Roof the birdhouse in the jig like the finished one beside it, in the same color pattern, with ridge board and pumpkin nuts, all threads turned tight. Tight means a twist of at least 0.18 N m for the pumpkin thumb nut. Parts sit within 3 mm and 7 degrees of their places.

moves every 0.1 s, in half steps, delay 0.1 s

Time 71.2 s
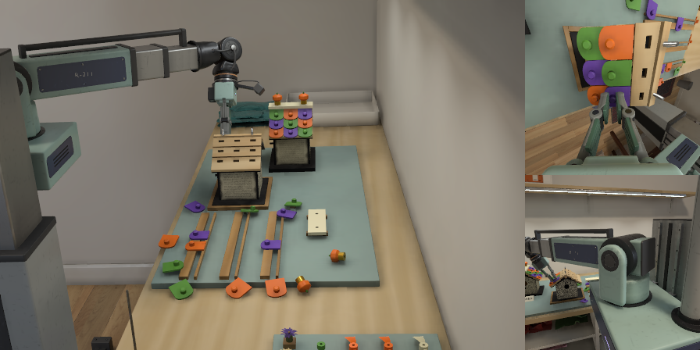C520 R467632698496587451493451413011e449582712

hold
R500500500500500498510
R500500500500500498506
hold
hold
R500498500
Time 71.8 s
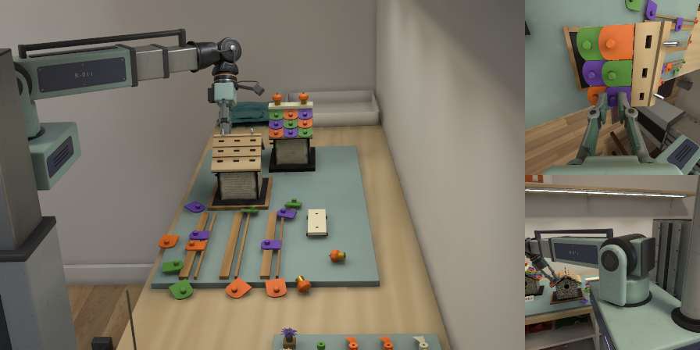C520 R467633698496587451493451413017e448582712

R500486508
R502470512502498502500
R516444507506488508500
R534424491512476514507
R558418456519464521500
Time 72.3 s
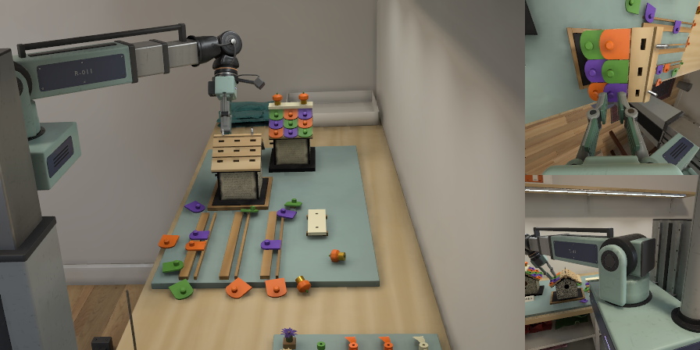C520 R468627699496588452497452412017e449578712

R577428421523454525500
R588448391527446527500
R592468377529440527500
R589494369531436525500
R585518369533432523500
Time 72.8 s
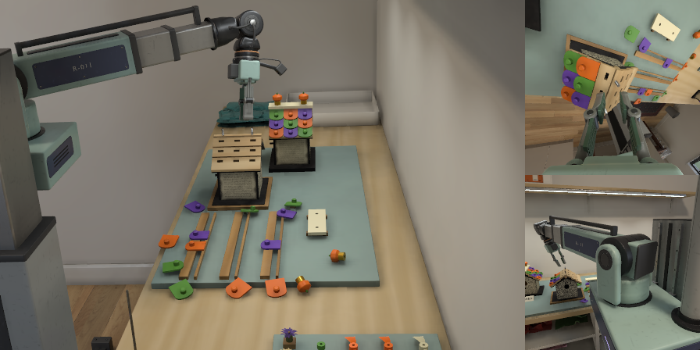C520 R484615681494594467534471411024e463564694

R579546371533430521500
R572568377533430517500
R564590386533430515500
R554606396530432511500
R543618410530434509500
